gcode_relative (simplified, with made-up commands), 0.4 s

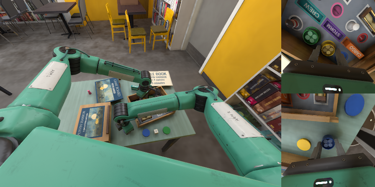R 321 148 31, 0 0 -100, -65 -76 0, 41. L 556 88 38, 0 0 -100, -90 43 0, 49. Base. Camera 130 18 647, 61 14 -78, 22 -98 0

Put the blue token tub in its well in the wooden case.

T1 G91 G1 X1.4 Y-0.4 Z17.6 A0.0 B0.0 C0.0 S38.9
T2 G91 G1 X2.3 Y4.1 Z58.8
